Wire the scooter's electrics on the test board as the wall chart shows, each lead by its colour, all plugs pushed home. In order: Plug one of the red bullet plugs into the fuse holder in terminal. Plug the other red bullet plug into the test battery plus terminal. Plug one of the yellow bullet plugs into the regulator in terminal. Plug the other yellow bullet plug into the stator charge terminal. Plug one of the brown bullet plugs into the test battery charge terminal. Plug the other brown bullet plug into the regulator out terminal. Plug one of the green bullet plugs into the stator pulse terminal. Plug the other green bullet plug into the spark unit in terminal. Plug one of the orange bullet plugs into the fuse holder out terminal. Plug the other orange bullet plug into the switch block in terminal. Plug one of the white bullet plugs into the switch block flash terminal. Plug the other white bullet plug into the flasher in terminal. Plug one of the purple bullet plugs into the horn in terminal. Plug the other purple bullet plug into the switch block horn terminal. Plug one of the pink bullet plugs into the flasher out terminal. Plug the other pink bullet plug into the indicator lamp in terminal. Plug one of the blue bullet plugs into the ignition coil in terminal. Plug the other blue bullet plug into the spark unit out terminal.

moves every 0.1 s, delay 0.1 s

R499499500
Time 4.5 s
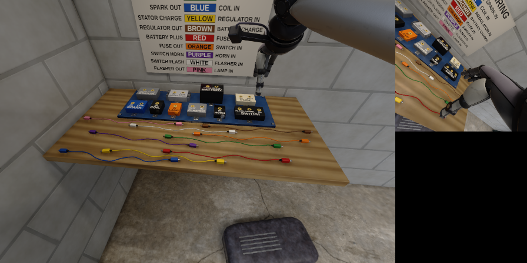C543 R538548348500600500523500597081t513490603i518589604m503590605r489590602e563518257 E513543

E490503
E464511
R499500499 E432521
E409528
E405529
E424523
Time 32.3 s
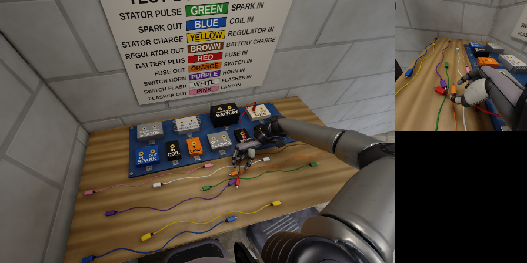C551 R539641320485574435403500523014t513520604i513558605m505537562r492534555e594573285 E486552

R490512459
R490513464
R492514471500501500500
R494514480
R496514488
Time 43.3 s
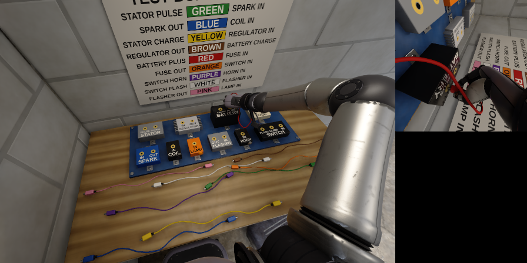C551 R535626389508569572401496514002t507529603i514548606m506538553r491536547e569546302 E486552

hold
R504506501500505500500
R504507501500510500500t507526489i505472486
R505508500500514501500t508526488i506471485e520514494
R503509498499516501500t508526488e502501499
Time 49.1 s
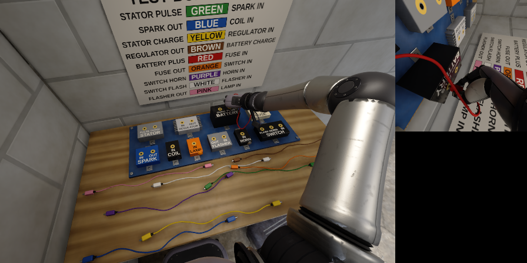C551 R536625389509569572401498514002t510529604i514550606m506537555r491535549e567545302 E486552

Rt503492501i499507499m499500505r500500505
Ri499506500r500499503
Rt500498500i500502500m500501503
hold
R499498499501502499500i500499500m500500501
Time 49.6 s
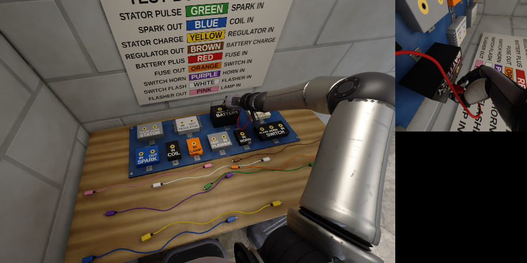C551 R536626388509569571401499514013t513522605i513558605m505537562r491534555e567545301 E486552

R498497499502506499500
R497496500502509499500e519509493
R496495498502511499500e511502495
R497496498502510498500e497494499
Re491491501
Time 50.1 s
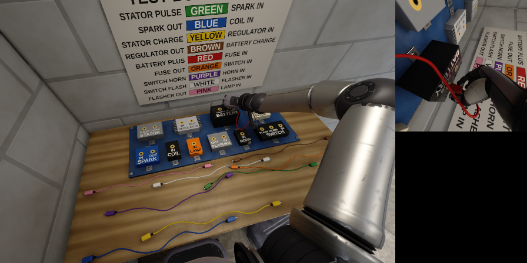C551 R536625389517568572403499523013t513522605i513557605m505536562r491533555e571547300 E486552

hold
hold
R500499499500501500500
hold
hold
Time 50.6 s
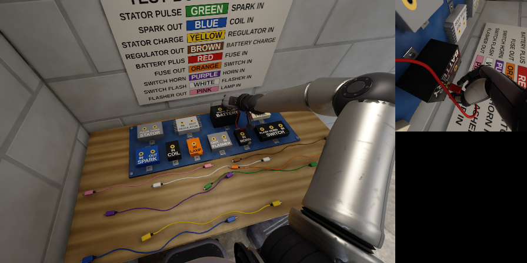C551 R536625388521567572404500528013t513522605i513557605m505536562r491533555e569544300 E486552

hold
Rt500505500i500495500
hold
Rt500505500i500495500
Rt500505500i501495500
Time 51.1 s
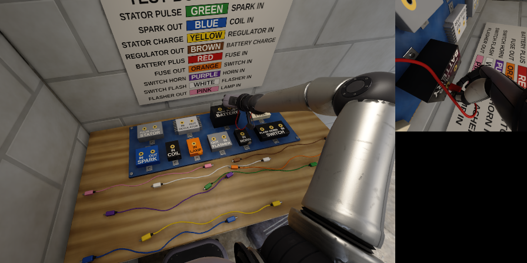C551 R536625388521567571404500528007t513526605i513553605m505536562r491533555e568544300 E486552

Rt500505500i501495500
Rt500503499i500497499
Rt501509497i501491497m500500498r500501499
Rt501515494i502485494m500500497r500500497
Rt502517493i503484493
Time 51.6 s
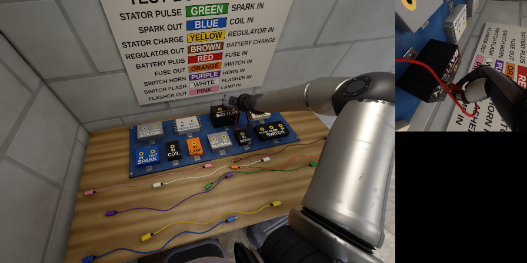C551 R536625388521567571404500528003t513528605i513550606m505537561r491534554e569544300 E486552

Rt502517494i503482493m500500497r500500498
Rt502517494r500500498
R500501499500500502500t503525489i505475488m500500497r500500498
R501504498501500505500t503527488i505474487r500500498
R500506498502505507500i505474486m500500497r500500498
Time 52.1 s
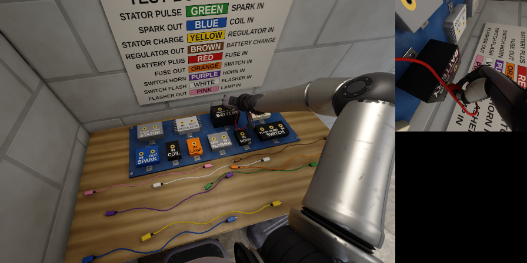C551 R536625388520567571404500528002t513529604i513549605m505537557r491534551e569544300 E486552

R500508498503512508500r500501498
R501509499502509506500t505526488i505473486m500500498r500501498
R502510499500498503500m500501498
R505508500500488501500e534528492
R506507501500483500500t507526488r500501499e528525494
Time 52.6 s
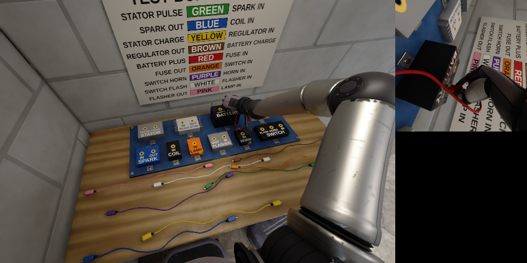C551 R536626389518566573406490532001t508530604i513549605m505537554r491535548e568545302 E486552

R506507501499483498500e511514499
R503507501499491497500e505509500
R502507500498501497500
R501507499498508498500
R500505499497510496500
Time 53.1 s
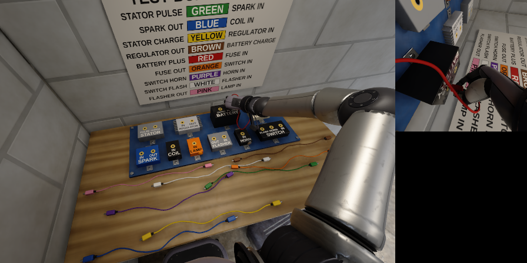C551 R536626389509566575402491520001t508531603i513550605m505538553r491536547e575551300 E486552

R498500499496508491500
R498496499496505488500
hold
R500499500498501496500
R502504499500500502500
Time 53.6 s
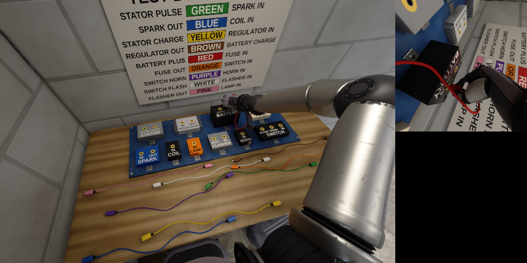C551 R535625388521567571404501528001t510530604i513550605m505538553r491536547e570545300 E486552

R503507499501500505500e517518498
R503507499501500505500
hold
hold
hold
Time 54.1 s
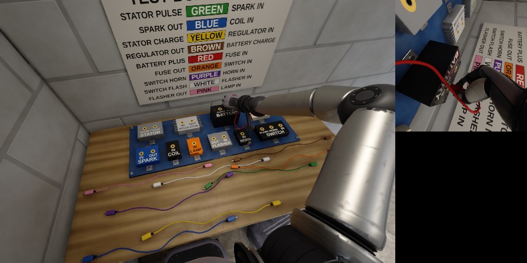C551 R536626389518567572404496528001t509531603i513550605m505538553r491536547e574549300 E486552

hold
hold
Re492496504
Rt507524489i505474487e484490506
Re475484509
Rt507523490i505475488e469483510
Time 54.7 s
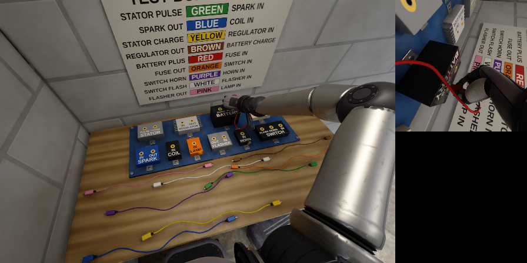C551 R536626389518567572404495527001t508531603i513550605m505538553r491536547e573548300 E486552

Re465483510
R504505500500504501500
R505504499501506504500
R507505500501500504500e496501503
R508505501501488503500e503508503
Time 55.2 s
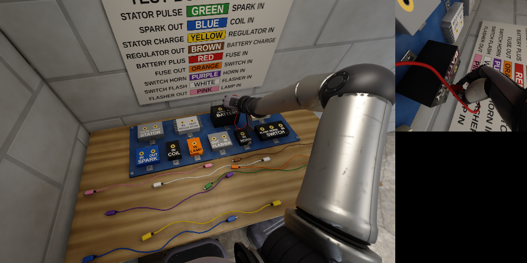C551 R536626389518566573405493530001t509531603i513550605m505538553r491536547e563542303 E486552

R507506500500482501500e504511504
R506507499499485500500e503509503
Re501506503
hold
hold
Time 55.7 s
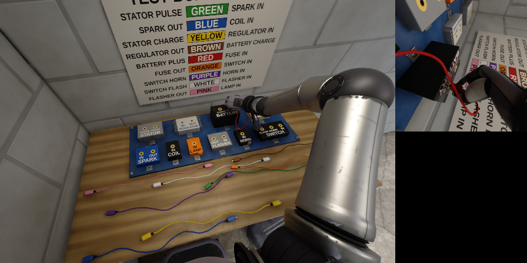C551 R537626389505566575402490515001t510531604i513551606m505538553r491536547e564544304 E486552

hold
hold
R501507500499508499500t505525488i505472486
R499508500499515500500i506471486
R497509499498522500500
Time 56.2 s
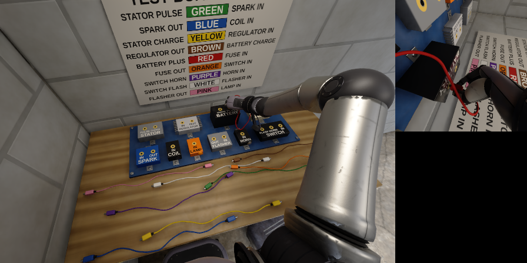C551 R537626389507566575402490517001t510531603i513551606m505538553r491536547e564544304 E486552

R498510499498522500500t506525488
R500510498498510499500
R503510499498496499500
R504507500499484498500
R504507500499480498500
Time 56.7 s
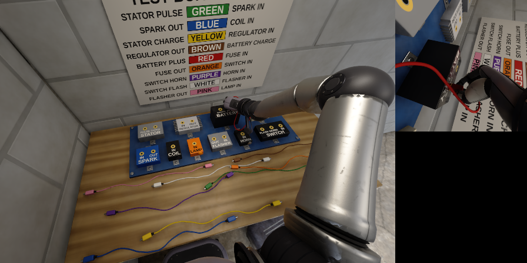C551 R537627389517566573406489531000t509532603i513551606m505538553r491536547e563543303 E486552

R503507500499491498500e518514497
R501507499499505498500
R499507499498517499500
R499507500498520499500
R499507500497509498500
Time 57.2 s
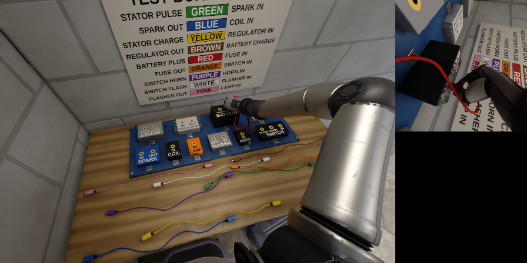C551 R536627389514565574404490526000t510532603i513552606m505538553r491536547e569547302 E486552

R500506500497497496500
R499501500496492492500
R498496500496493489500
R497495500496496489500
R497497500498498493500
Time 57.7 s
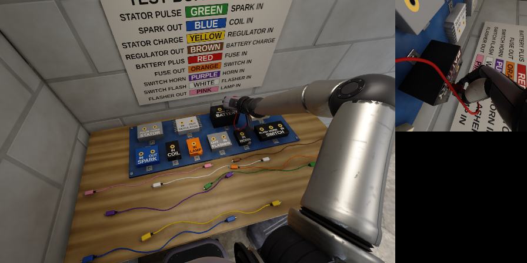C551 R536627388520567572404498529001t511531604i513551606m505538553r491536547e568546301 E486552

R499501499500499500500
R501506499502500505500
R502506499
R501506499501500504500
hold
